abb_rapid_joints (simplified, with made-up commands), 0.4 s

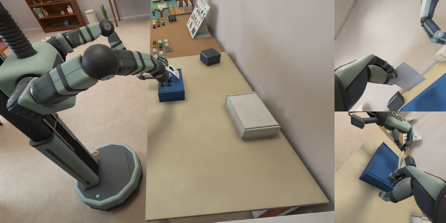R joints 118 21 42 92 15 -12 -64, 562 -48 920, 0 0 -100, 58 81 0, 36, tips 13 15 104, 18 64 105, 3 64 105, -10 65 102. L joints 99 22 20 98 -75 53 -96, 623 103 959, 81 -26 -52, -50 15 -85, 0, tips 13 -36 104, 18 -45 105, 4 -45 104, -10 -42 102. Torso joints 714. Base. Camera 390 -725 1462, 16 67 -72, 94 -33 -9
T_ROB_R: MoveAbsJ [118.1,20.5,42.2,91.6,15.3,-11.7,-63.9], v10, fine, tool0;
T_ROB_R: g_MoveTo 36.0;
T_ROB_R: Set_thumb [12.8,15.3,104.3];
T_ROB_R: Set_index [17.7,63.9,105.2];
T_ROB_R: Set_middle [3.5,63.8,105.2];
T_ROB_R: Set_ring [-10.2,64.6,102.5];
T_ROB_L: MoveAbsJ [99.0,22.0,20.3,97.7,-74.6,53.3,-95.6], v10, fine, tool0;
T_ROB_L: g_MoveTo 0.0;
T_ROB_L: Set_thumb [12.8,-35.8,104.1];
T_ROB_L: Set_index [17.6,-44.5,104.5];
T_ROB_L: Set_middle [3.5,-45.2,104.1];
T_ROB_L: Set_ring [-9.8,-42.2,101.5];
Set_torso [714.0];
Set_base [0.0,0.0,0.0];

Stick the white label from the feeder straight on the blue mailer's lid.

T_ROB_R: MoveAbsJ [118.1,20.5,42.1,91.5,15.2,-11.8,-64.0], v10, fine, tool0;
T_ROB_R: Set_thumb [12.7,15.6,104.5];
T_ROB_R: Set_index [17.8,63.8,105.2];
T_ROB_R: Set_middle [3.5,63.4,105.7];
T_ROB_R: Set_ring [-10.3,64.4,102.4];
T_ROB_L: MoveAbsJ [99.0,21.8,20.4,97.6,-74.5,53.4,-95.5], v10, fine, tool0;
T_ROB_L: Set_thumb [12.8,-41.0,102.0];
T_ROB_L: Set_index [17.4,-40.4,102.6];
T_ROB_L: Set_middle [3.6,-42.4,103.2];
T_ROB_L: Set_ring [-9.7,-42.1,101.5];
Set_base [0.1,0.0,0.0];
